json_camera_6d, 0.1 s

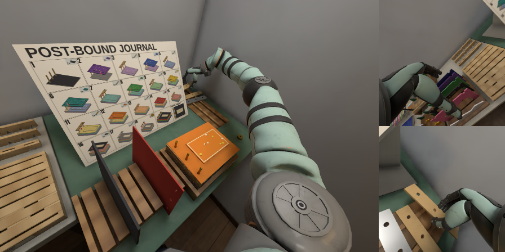R -7 -217 718, -30 69 66, -80 -55 21, 23, tips 14 23 104, 18 58 105, 3 58 105. L -415 115 11, -22 69 69, 66 62 -41, 81, tips 13 10 103, 18 -89 104, 3 -90 105. Base. Head -44 32. Camera 411, 22 -69 -69
{"right": {"position": [-0.007, -0.217, 0.718], "rotation": [-0.511, 0.465, -0.723, -0.805, -0.555, 0.212], "gripper": 0.023, "thumb": [0.014, 0.023, 0.104], "index": [0.018, 0.058, 0.105], "middle": [0.003, 0.058, 0.105]}, "left": {"position": [-0.415, 0.115, 0.011], "rotation": [0.717, -0.367, 0.593, 0.662, 0.625, -0.414], "gripper": 0.081, "thumb": [0.013, 0.010, 0.103], "index": [0.018, -0.089, 0.104], "middle": [0.003, -0.090, 0.105]}, "base": [0.000, 0.000, 0.000], "head": [-0.772, 0.550]}

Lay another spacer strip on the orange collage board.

{"right": {"position": [0.016, -0.213, 0.685], "rotation": [-0.373, 0.531, -0.760, -0.876, -0.473, 0.100], "gripper": 0.008, "thumb": [0.015, 0.041, 0.099], "index": [0.017, 0.047, 0.102], "middle": [0.003, 0.051, 0.103]}, "left": {"position": [-0.415, 0.115, 0.011], "rotation": [0.717, -0.366, 0.593, 0.662, 0.625, -0.414], "gripper": 0.081, "thumb": [0.013, 0.010, 0.103], "index": [0.018, -0.089, 0.104], "middle": [0.003, -0.090, 0.105]}, "base": [0.000, 0.000, 0.000], "head": [-0.772, 0.550]}
